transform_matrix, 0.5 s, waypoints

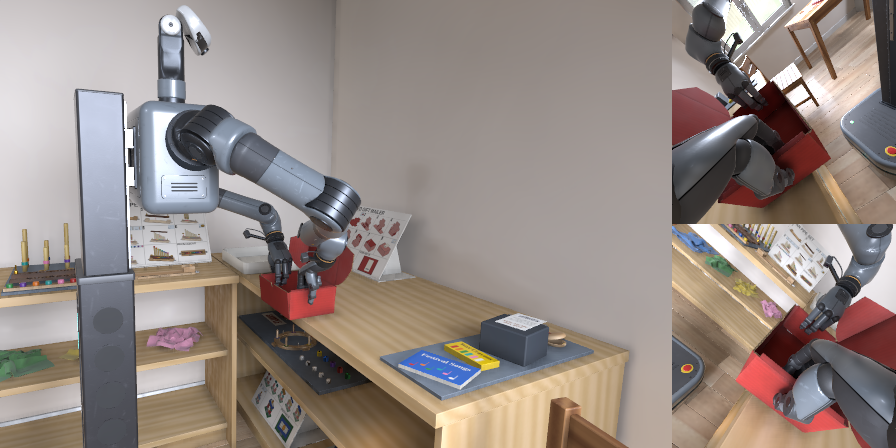R 425 -13 816, 1 0 -100, -3 100 0, 7, tips 17 36 122, 25 59 124, 6 58 123, -14 44 56. L 421 207 816, 2 0 -100, 0 100 0, 5, tips 16 -37 122, 25 -58 123, 6 -58 122, -14 -43 55. Base. Camera -183 -1169 1216, 51 85 -13, 86 -51 3
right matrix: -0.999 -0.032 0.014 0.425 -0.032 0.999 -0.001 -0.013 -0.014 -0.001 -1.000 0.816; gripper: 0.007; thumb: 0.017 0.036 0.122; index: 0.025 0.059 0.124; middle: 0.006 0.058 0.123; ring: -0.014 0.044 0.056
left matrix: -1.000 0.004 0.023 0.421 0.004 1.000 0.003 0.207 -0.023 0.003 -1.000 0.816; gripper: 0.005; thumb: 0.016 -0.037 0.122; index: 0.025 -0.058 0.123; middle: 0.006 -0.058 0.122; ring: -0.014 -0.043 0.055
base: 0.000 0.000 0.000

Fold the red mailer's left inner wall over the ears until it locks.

right matrix: -1.000 0.001 -0.007 0.423 0.001 1.000 0.003 -0.016 0.007 0.003 -1.000 0.806; gripper: 0.012; thumb: 0.016 0.033 0.123; index: 0.025 0.062 0.124; middle: 0.006 0.061 0.123; ring: -0.013 0.043 0.056
left matrix: -1.000 -0.002 0.004 0.420 -0.002 1.000 0.001 0.210 -0.004 0.001 -1.000 0.802; gripper: 0.010; thumb: 0.016 -0.034 0.122; index: 0.025 -0.061 0.123; middle: 0.006 -0.061 0.122; ring: -0.013 -0.043 0.056
